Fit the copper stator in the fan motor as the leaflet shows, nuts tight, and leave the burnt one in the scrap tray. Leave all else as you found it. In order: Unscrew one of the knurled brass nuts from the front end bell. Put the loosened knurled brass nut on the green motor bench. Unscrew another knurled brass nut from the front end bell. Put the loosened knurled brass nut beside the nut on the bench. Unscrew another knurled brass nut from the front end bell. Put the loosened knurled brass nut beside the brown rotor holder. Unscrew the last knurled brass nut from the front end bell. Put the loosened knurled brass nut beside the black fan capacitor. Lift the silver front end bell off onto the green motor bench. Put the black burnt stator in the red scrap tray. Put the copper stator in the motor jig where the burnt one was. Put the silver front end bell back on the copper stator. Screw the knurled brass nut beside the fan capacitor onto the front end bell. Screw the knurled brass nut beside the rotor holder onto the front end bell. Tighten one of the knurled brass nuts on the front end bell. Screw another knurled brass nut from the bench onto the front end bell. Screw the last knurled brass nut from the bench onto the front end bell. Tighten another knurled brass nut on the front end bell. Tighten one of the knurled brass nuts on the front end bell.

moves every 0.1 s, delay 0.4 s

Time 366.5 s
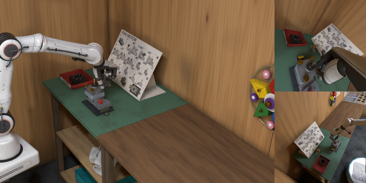C530 R459769745501600504535496593004t514554675i536578678m508581678r485561579l469559572e367677659

Rt511530488
Rt505515495i497492497m500492496
Rt499500500i500501500m500500501
R500498500t500499500m500501500
Rt500499500i500501500m500501500
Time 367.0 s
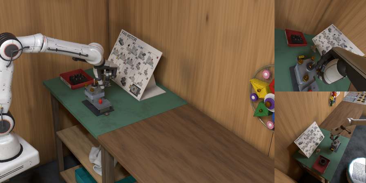C530 R459769745500600504532496595004t514555675i536578678m508581678r485561579l469559572e368677659

R500498499t501499499i500502499m500502499
R500495499t501498500i499503500m500503500
R500486499t504491500i500510499m501509499r500499502l500499502
R498478500500499500500t505486501i498515499m501514499r500497509l501497508
R493474501500494500500t505489501i498512500m501509500r501498506l500498505
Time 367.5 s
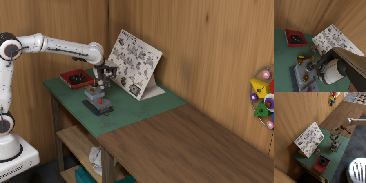C530 R459768745500600504532496595009t513552676i536580678m508583679r485561579l469559572e368677659

R487474502500488500500i498505501r501499504l501498508
R483480503500484500500t502499500m500499500r500498505l501499506
R482489503500482500500i500498500
R481495504500481501500t501500500i500499500r500499504
R481498504499481501500r500500503
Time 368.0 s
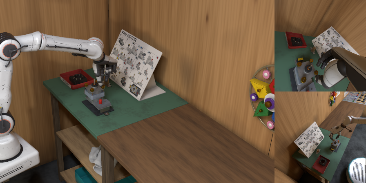C530 R458761745501600504529496596036t519539676i535596677m509596678r486558586l469557578e367676658

R481498504499481501500r500501502l501500501
R480499504500481501500r500501502
R481500504500481501500
R481503504500481501500
R484512503500484501500
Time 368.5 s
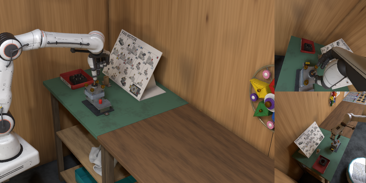C530 R449754747500600504496496600036t521538676i534595678m509596678r486556592l469556584e368677660

R487521502500488501500
R492525501499493501500
R497524500
R499520499
R500515499
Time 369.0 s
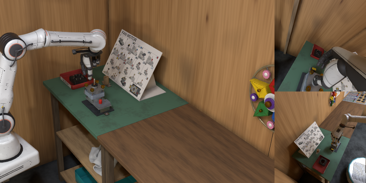C530 R439756750500600504463497593036t521538676i534595678m509596678r486557594l470556585e372678663

R500507499
hold
hold
hold
R499500498501499500500
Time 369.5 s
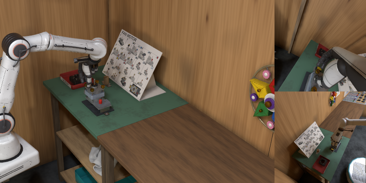C530 R438768750498600502457497590036t521538676i534595678m509596678r486557594l470556585e375680665

hold
R499500498501499500500
Rt501499501
hold
hold
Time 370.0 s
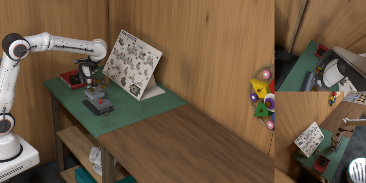C530 R437768750499600503457497590036t521538676i534595678m509596678r486557594l470556585e375680665

Rt501500500i500499500
Rt501506500i500494500m500495500
hold
Ri500494500m500495500
Rt500505500i500494500m500495500
Rt500505500i500494500m500495500
Rt500501500i500494500m500495500
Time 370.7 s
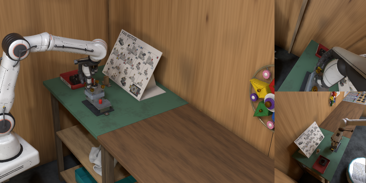C530 R437768750499600503456496590033t521539677i534593678m509594678r486557594l470556585e374679665

Ri500494500m500495500
Rt500500499i499499499m500495500
Ri499500499m500495500
Rt500503499i499497499m500500499
Rt501509498i499493499m500498498r500500498l500500498
